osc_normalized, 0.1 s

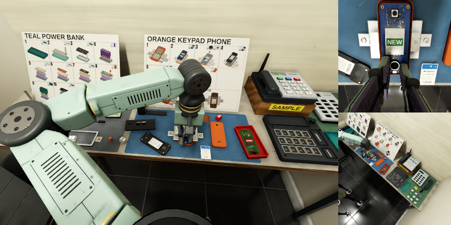R 586 -32 847, 0 0 -100, -2 -100 0, 16. Base. Head 4 45. Camera 237 5 1319, 70 5 -71, 6 -100 0

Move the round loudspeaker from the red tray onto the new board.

[0.000, 0.000, 0.000, 0.000, 0.000, 0.000, 0.61, 0.000, 0.000, 0.000, 0.000, 0.000]
